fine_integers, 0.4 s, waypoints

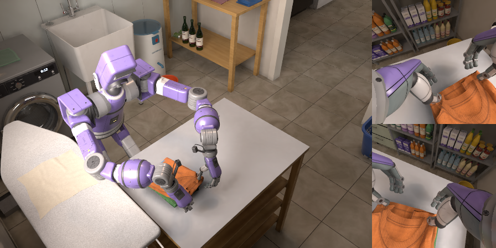R 657 -65 891, -35 29 -89, 93 5 -36, 29, tips 15 26 124, 21 69 125, 4 70 125, -12 70 121. L 650 61 891, -32 -32 -89, -94 -4 35, 32, tips 15 -23 124, 21 -70 125, 4 -70 125, -12 -70 121. Base. Camera 1317 -618 2102, -56 49 -67, 69 73 -3
65664,-6486,89052,-18943,-18775,635,2898,1522,2574,12396,2068,6913,12484,388,7030,12489,-1236,6954,12137,64972,6078,89121,19817,-17893,-294,3195,1514,-2327,12442,2126,-7019,12539,397,-7025,12541,-1207,-7036,12112,0,0,0

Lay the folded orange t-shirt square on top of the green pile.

65965,-6846,93110,-19281,-19484,-543,3071,1531,2417,12404,2065,7017,12484,386,6981,12491,-1234,7089,12134,65321,6536,93101,20207,-18608,794,3168,1513,-2317,12401,2118,-7041,12547,393,-6972,12534,-1205,-7042,12109,10,1,0
